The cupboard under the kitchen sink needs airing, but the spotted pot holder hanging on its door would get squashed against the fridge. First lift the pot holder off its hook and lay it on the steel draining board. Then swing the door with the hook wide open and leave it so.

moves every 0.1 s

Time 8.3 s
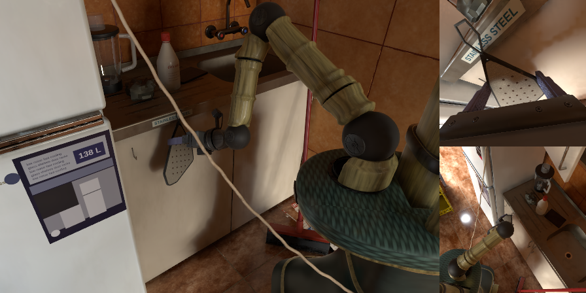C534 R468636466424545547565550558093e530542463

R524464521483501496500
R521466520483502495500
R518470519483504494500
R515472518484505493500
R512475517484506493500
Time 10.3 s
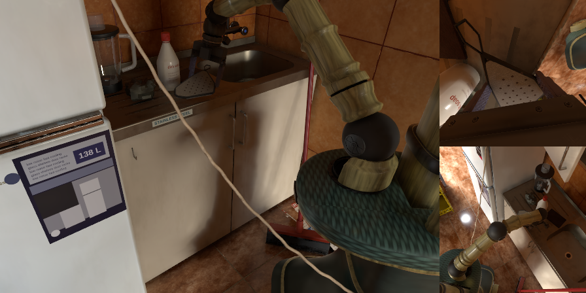C534 R485603512481597489589513456093e541523455

R501507531490510494500
R501508527493509496500
R501508525494508497500
R501513519495505498500
R500519510497503499500
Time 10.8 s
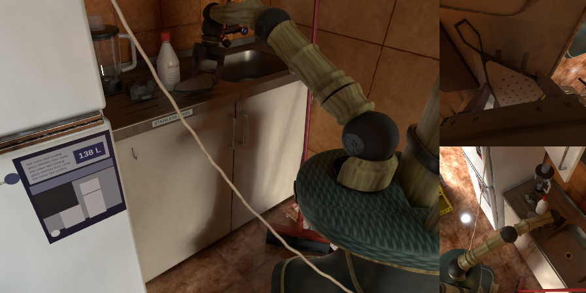C534 R485609524486597479583500444093e535547470

R500514503
R500506501
hold
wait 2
R500501500
R500503500
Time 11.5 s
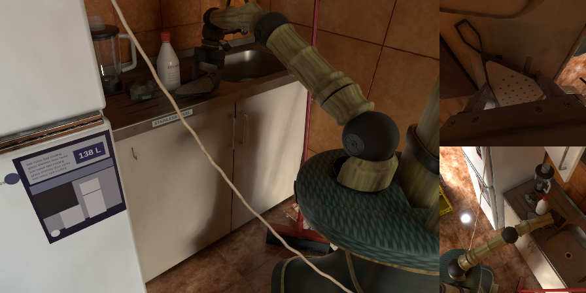C534 R485612525485597479582500443093e534550471

R501504499
R501504499
R500503500
R500504500
R500500500
hold
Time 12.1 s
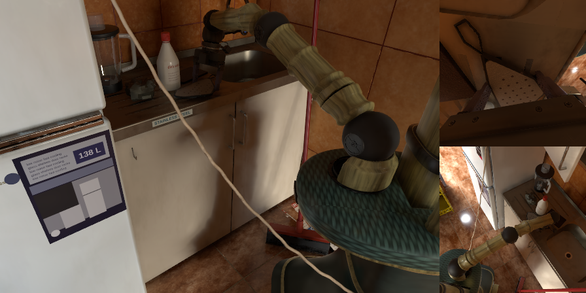C534 R485614525485597479582500443093e534549471

hold
hold
hold
hold
R500500500500500500517
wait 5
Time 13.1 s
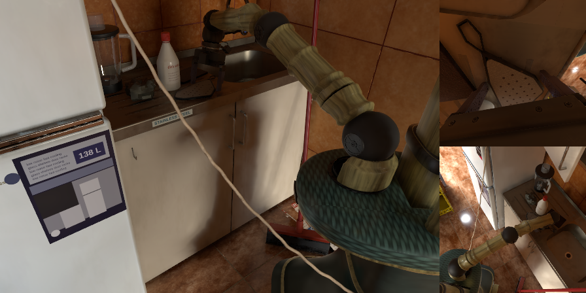C534 R485614525485597479582500443110e534549471

R500488500
R501477499501499500500
R507477493504493500500
R513483486506487499500
R518489483507485499500
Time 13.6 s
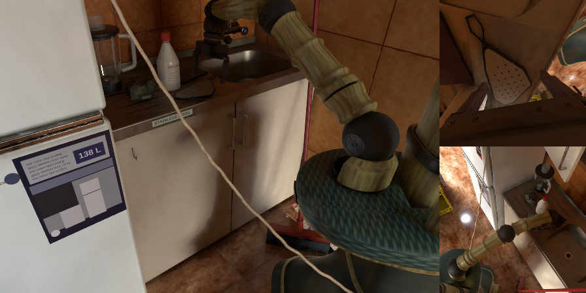C534 R489605521488598483589503454110e536539466

R520493482508484500460
R521495481509484500460
R522497482510484500460
R522500482510485501460
R522502483510486501469
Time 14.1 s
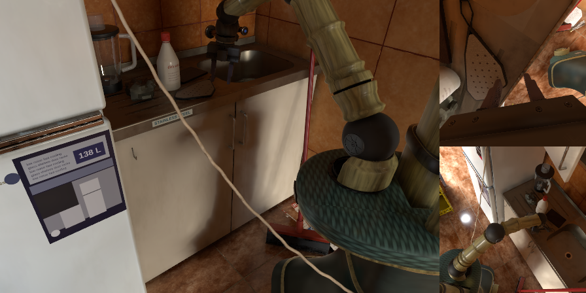C534 R501604511490599498598510483037e545518453

R522504484511486501500
R521507485511485501500
R520510487511486501500
R519513488512486502500
R517516490512486502500
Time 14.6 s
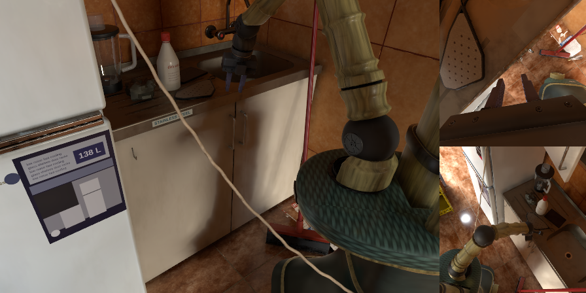C534 R512609504485597517598513514036e554507442

R515519492512487501500
R512523495512487501500
R509527497512487501500
R506531500512486501500
R503535502512486500500
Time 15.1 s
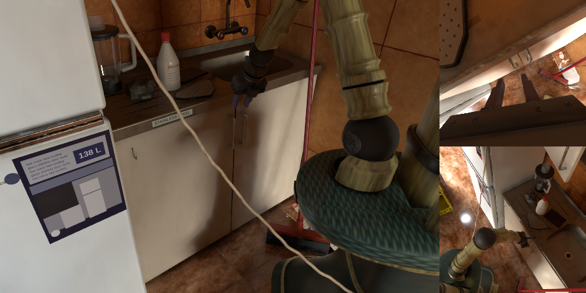C534 R517624502476591534591508541036e557507443

R499539504511487500500
R495539506511488500500
R495531507508491500500
R497521505505494499500
R499510503503497499500
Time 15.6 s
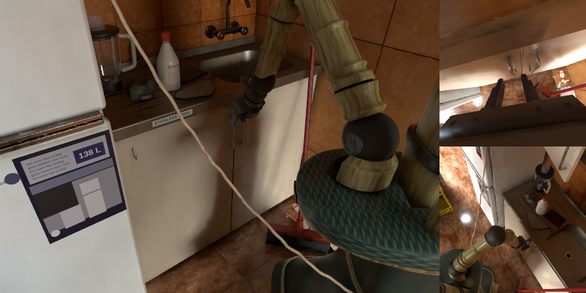C534 R516641505471586542582500557036e548518454

hold
hold
hold
R498505503501500501500
R496512507502500502500
R494518510503499502500
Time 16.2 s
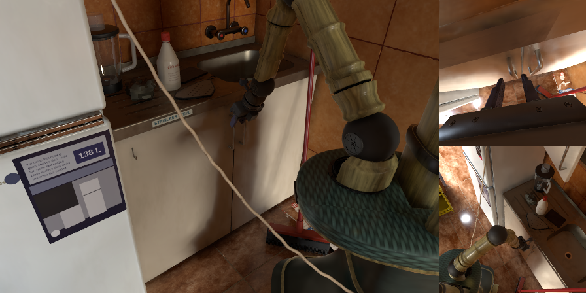C534 R515644507469585544582500558036e546521457

R494519511503499502500
R494516510502499502500
R496512508502499502500
R498507504
R499503502
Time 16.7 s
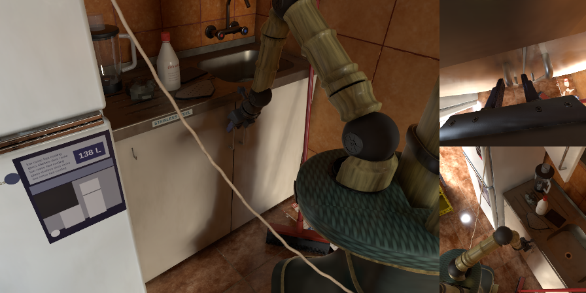C534 R512651511466582546581500559036e544529463

R500501501
hold
hold
R500499500500500500464
hold
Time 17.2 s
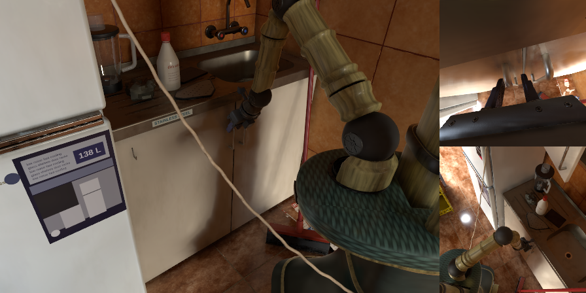C534 R512652512466582546581500559026e544529463

R500500500
hold
hold
hold
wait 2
R502500497499501500500
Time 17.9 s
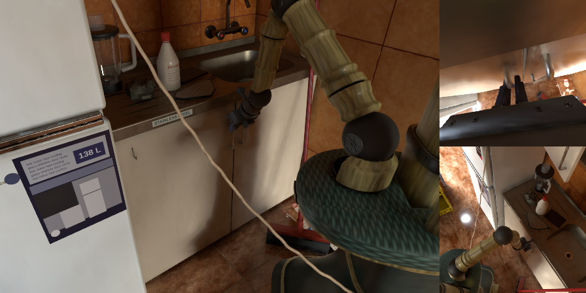C534 R512652511466582547581500559010e543529463

R505500494498501499500
R508501488497502498500
R512501482496503498500
R515501475495503497500
R517501469494503496500
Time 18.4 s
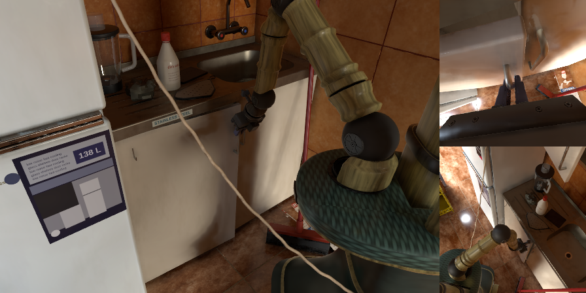C534 R517652502471585544583500555010e542527460

R519501463492503496500
R518501459492503495500
R516501461493502496500
R513501464493501496500
R510501471494501497500
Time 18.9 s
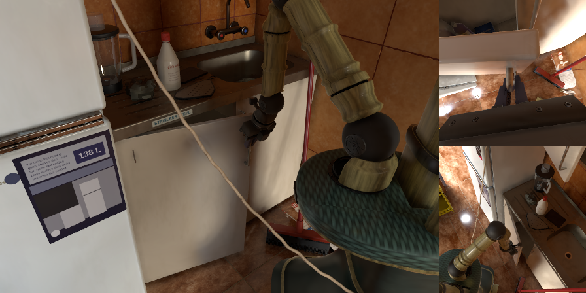C534 R526652482479591535585500552010e541521453

R507501477495500497500
R504501484
R503500490498500499500
hold
R501500499499500499524
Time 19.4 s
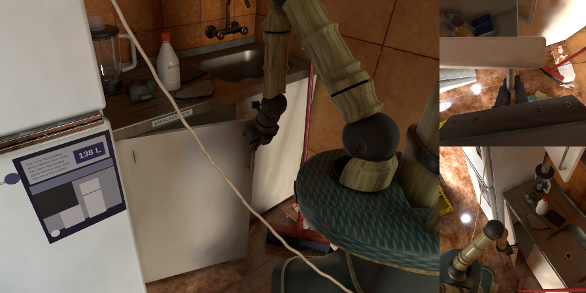C534 R527652476481593532586500552010e540520451

hold
R500500500
hold
hold
hold
R500488499
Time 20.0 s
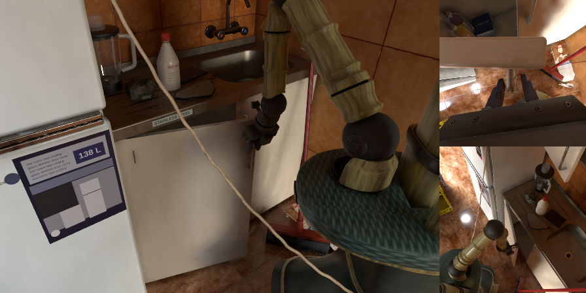C534 R528652476481593531586500552034e539520451

R501475498
R501464496
R500458496499499500500
R494453495498495497500
R487454497496490493500
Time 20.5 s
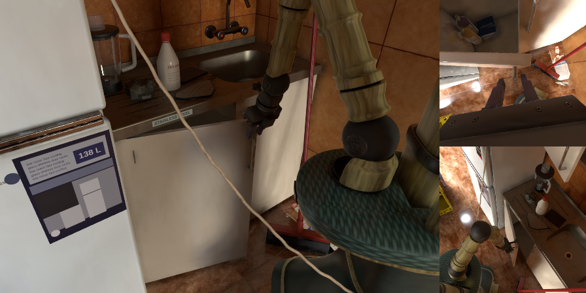C534 R527633474482594529584499554034e551504434

R479462507494487491500
R474474521494486491500
R471487532493485491500
R471498536492485492500
R477511532493488494500
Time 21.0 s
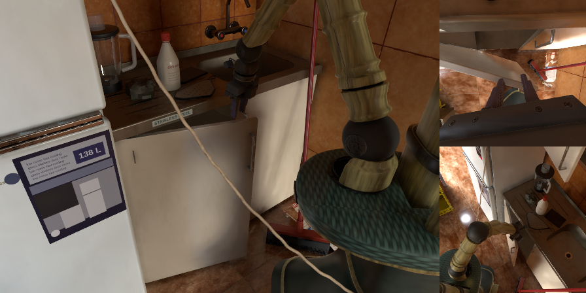C534 R513620486492599514566495575034e551505436

R484521521494492496500
R494526503497495498500
R503525487499497499500
R511515470500497499500
R514505458499496499500
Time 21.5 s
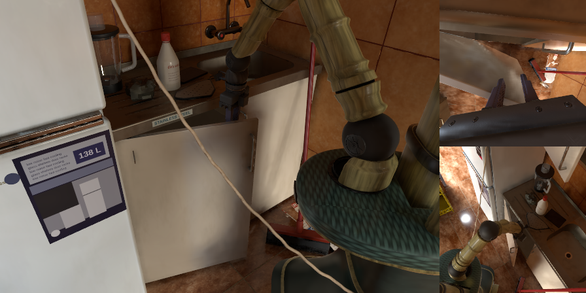C534 R511631485496600507557496582034e545512444

R515502451498495498500
R513501451498494498500
R511501450498494498500
R508501449498494498500
R505501450498494497500
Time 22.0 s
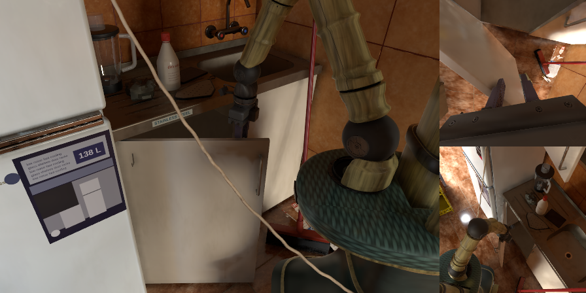C534 R517632458498600503548498588034e546504432

R503500452499495498500
R500500456499495498500
R498500461499495498500
R497500470499496498500
R498500476499498499500
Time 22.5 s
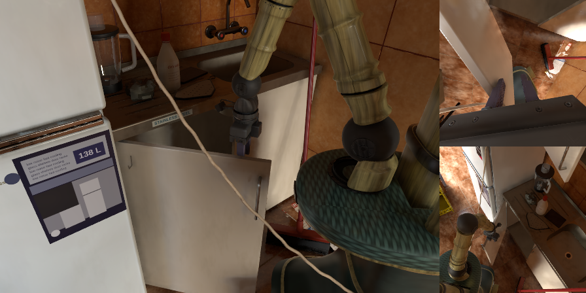C534 R517632436502600502540498592034e543502420

R498500482499498499500
R498500486
R498500490499499500500
R498500493499499500500
R499500497
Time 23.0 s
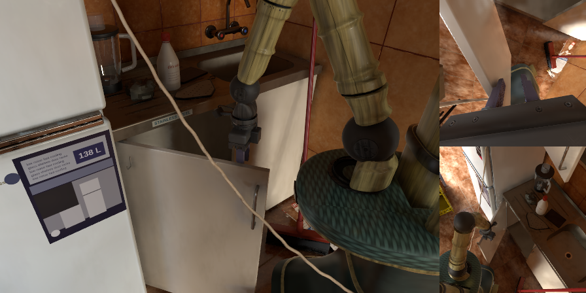C534 R516632428503600500538499593034e542501416

hold
hold
R500488502
R501475500500500500510
R502470488500499498500
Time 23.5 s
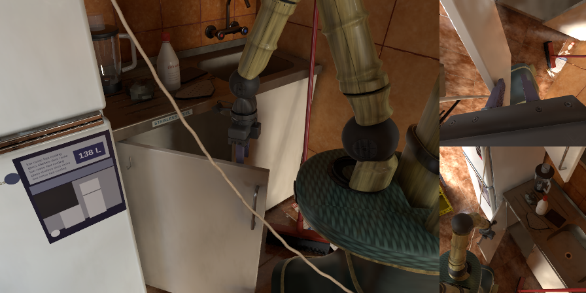C534 R516627428503600500538499593043e547498414

R502473474499499495500
R501482459498498493500
R500493450498498493500
R493506450499499495500
R487514455500499498500
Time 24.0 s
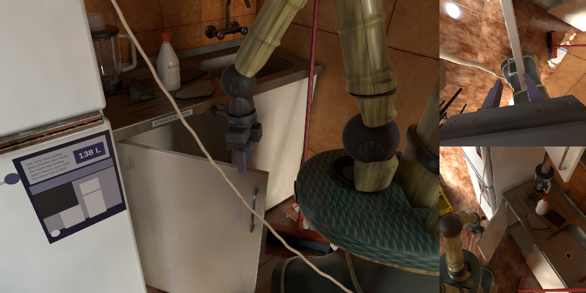C534 R515620406513599499535497594044e549496403

R485515470501500501500
R487513483
R493508493
hold
hold
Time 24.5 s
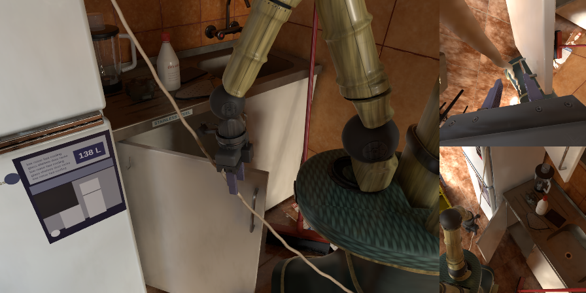C534 R510625397513599500535496594044e541499400

hold
hold
R500507499500500501500
R501516499499499502500e487507505
R502523498499497502500e480510506
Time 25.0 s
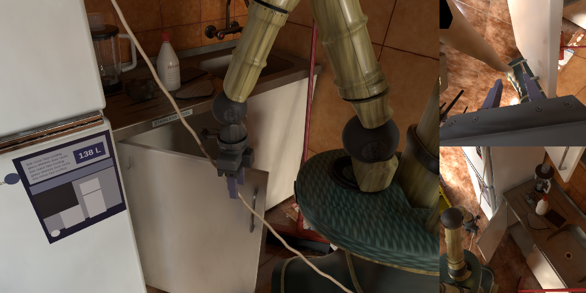C534 R510630397511599499534497594044e538500401

R502525498499497502500
R502522498499498502500
R502517499
R501510499500499501500
R500504499
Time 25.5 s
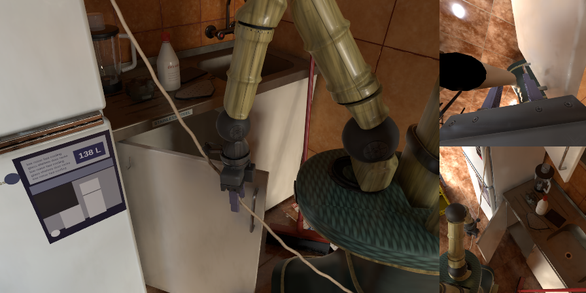C534 R511639396508600498531499595044e528506402

hold
hold
R501500500500500500463
hold
hold
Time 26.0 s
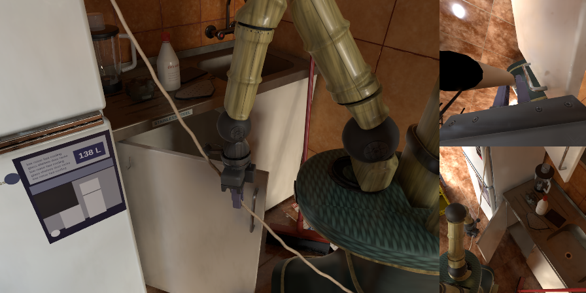C534 R511640396508600498531499595009e528506401

hold
hold
hold
R501488500
R501475501500500499500
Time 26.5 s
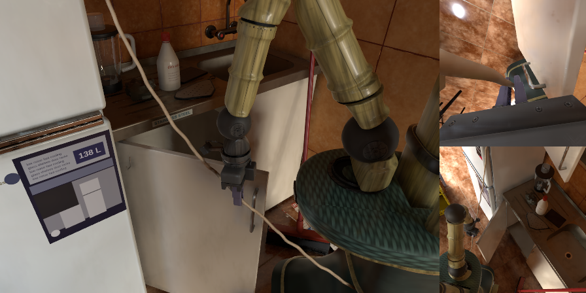C534 R511636396508600498531499595009e530505402

R502463501
R504455502500499499500
R510455510500498498500
R515463520500498497500
R520477532499498496500
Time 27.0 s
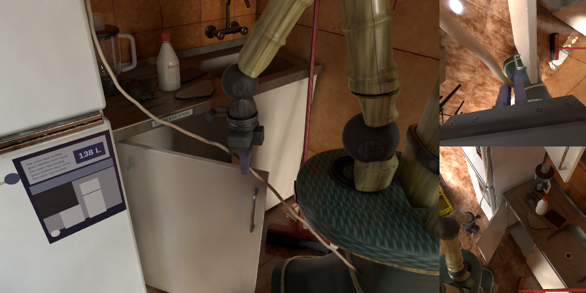C534 R517615402512599498528498596009e554494402

R523489541499497495500
R522496545500497495500
R519501546500497495500
R515512540500497496500
R510524530500497496527
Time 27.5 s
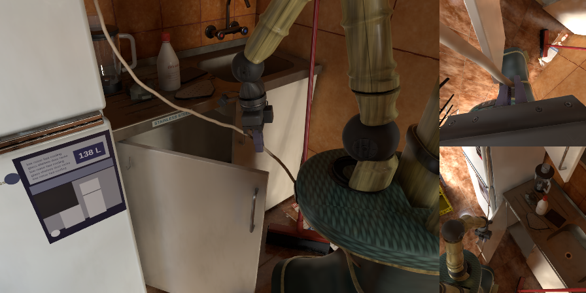C534 R527617425520598497523498597009e557494409

R506531516501497496500
R503533504501498497500
R503528498500499498500
R504520497500499498500
R502510498
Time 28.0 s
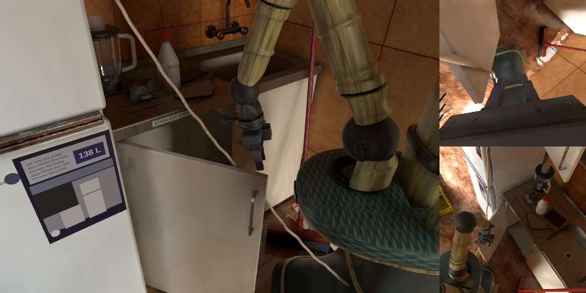C534 R529631427526597498520496598036e541502417

R501503499
hold
R500500500
hold
hold
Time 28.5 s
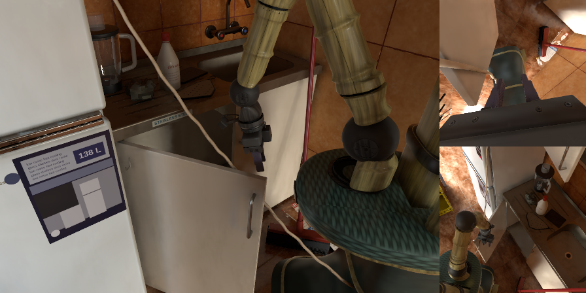C534 R529632427526597499520496598036e540502417

hold
hold
hold
hold
hold
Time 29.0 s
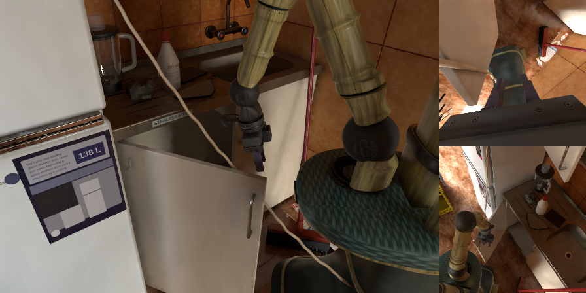C534 R529632427526597499520496598036e540502417

hold
hold
hold
hold
hold
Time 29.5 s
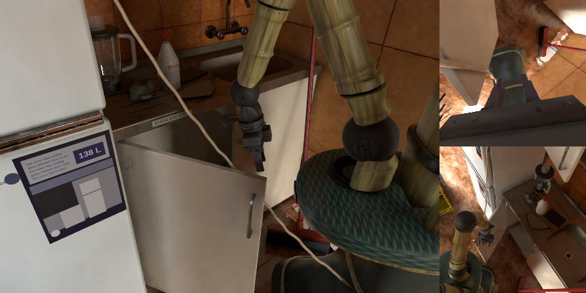C534 R529632427526597499520496598036e540502417

hold
hold
hold
hold
hold
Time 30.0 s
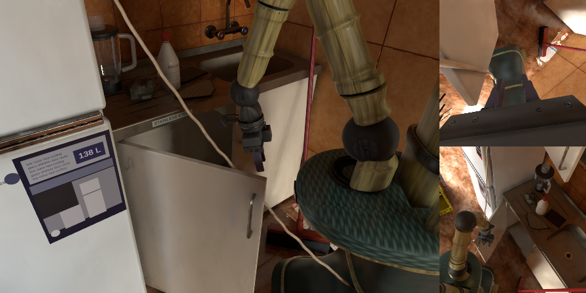C534 R529632427526597499520496598036e540502417

hold
hold
hold
R498500493
R496500485500501501500
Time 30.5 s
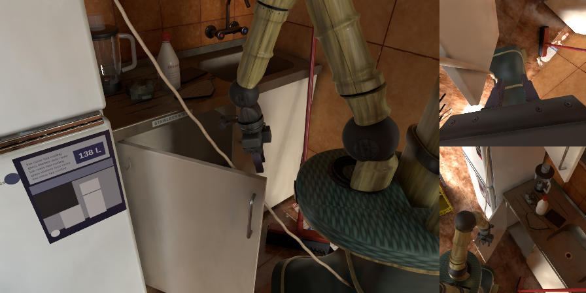C534 R528632425526597499520496598036e540502417

R495500479500502501500
R493500474500503501500
R490500468500504502500
R488500463500504503500
R485500460500505503500
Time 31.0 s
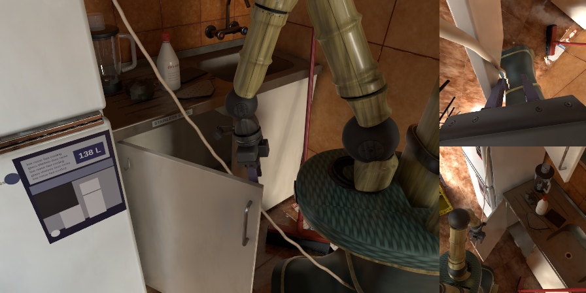C534 R523632408522598498527497596036e538501409

R482500459500506503500
R480500459500506504500
R479499460500506505500
R478499461500507505500
R476500463500507505500
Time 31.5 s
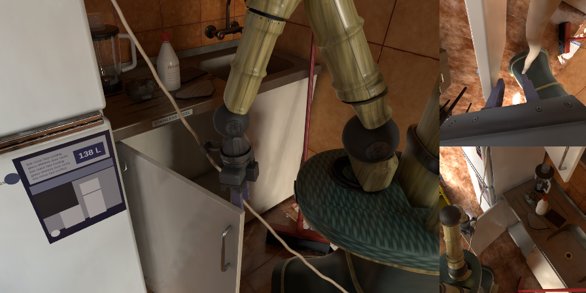C534 R512632386513599496539498592036e535502397

R477500468500506504500
R479500472500505504500
R481500477500505504500
R484500481500504503500
R488500487501503503500
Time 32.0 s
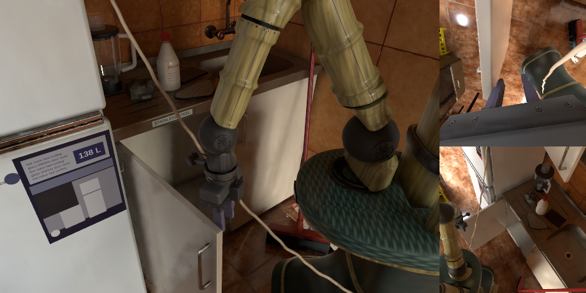C534 R501632372507600496547501588036e532504388

R492500491
R496499495500501501500
hold
hold
hold
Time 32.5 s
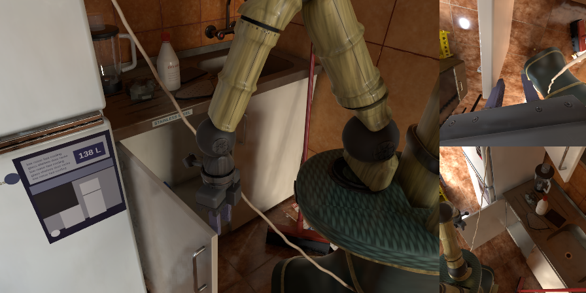C534 R500632370505600496548501588036e531504385

R503491504
R507481507
R507467507
R505458506500500500540
R503455504500500500540
